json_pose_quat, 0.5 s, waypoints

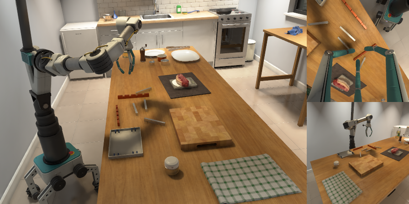R 443 -394 236, 0 0 -100, 28 96 0, 40, tips 0 -18 199, 27 16 199, -27 16 199. Base. Camera -413 -1569 783, 59 66 -47, 73 -68 -4
{"arm": {"position": [0.443, -0.394, 0.236], "rotation": [0.002, -0.140, -0.990, 0.000], "gripper": 0.040, "thumb": [0.000, -0.018, 0.199], "index": [0.027, 0.016, 0.199], "middle": [-0.027, 0.016, 0.199]}, "base": [0.000, 0.000, 0.000]}

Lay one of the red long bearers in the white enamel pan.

{"arm": {"position": [0.470, -0.369, 0.183], "rotation": [-0.006, 0.330, -0.944, -0.005], "gripper": 0.041, "thumb": [0.000, -0.018, 0.200], "index": [0.027, 0.015, 0.199], "middle": [-0.027, 0.015, 0.199]}}
